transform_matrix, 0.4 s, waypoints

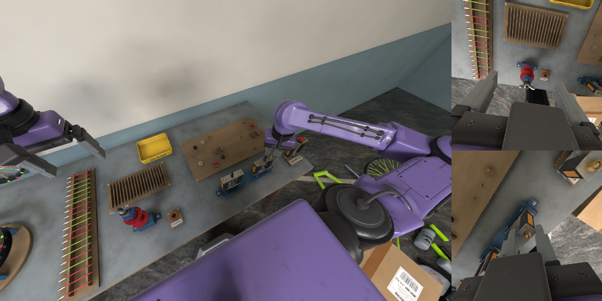R 330 -350 116, 0 1 -100, -63 -77 0, 29. L 443 201 312, 0 0 -100, 0 -100 0, 94. Base. Head -27 55. Camera 115 -33 620, 52 -26 -82, -45 -89 0
right matrix: 0.775 -0.632 -0.001 0.330 -0.632 -0.775 0.006 -0.350 -0.005 -0.004 -1.000 0.116; gripper: 0.029
left matrix: 1.000 0.000 0.000 0.443 0.000 -1.000 0.000 0.201 0.000 0.000 -1.000 0.312; gripper: 0.094
base: 0.000 0.000 0.000
head: -0.470 0.953

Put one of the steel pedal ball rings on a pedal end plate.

right matrix: 0.775 -0.632 -0.001 0.330 -0.632 -0.775 0.006 -0.350 -0.005 -0.004 -1.000 0.134
